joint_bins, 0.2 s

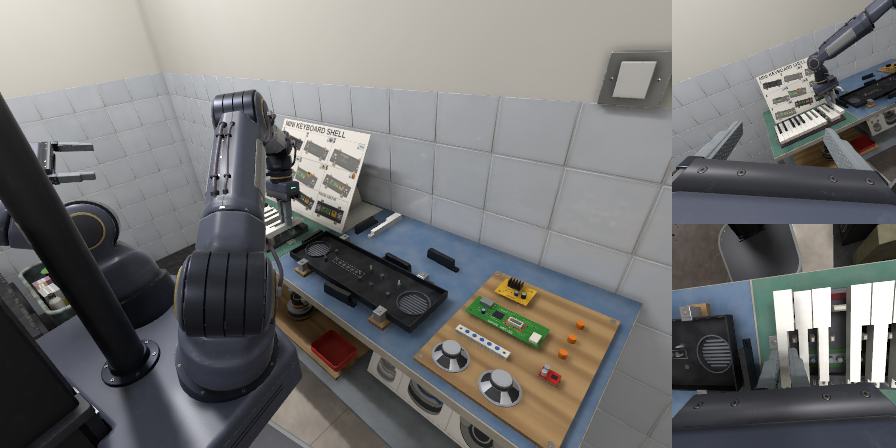R joints -42 75 -19 53 4 77 47, 496 107 52, -20 -10 -98, 24 96 -14, 13. L joints -21 -53 -74 105 17 71 59, 217 486 296, 87 -44 -22, -49 -78 -38, 110. Torso joints 529. Base. Camera -138 -533 546, 70 51 -51, 54 -84 -10

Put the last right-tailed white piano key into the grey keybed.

129 129 128 128 128 126 128 0 128 128 128 128 128 128 128 255 128 128 128 128
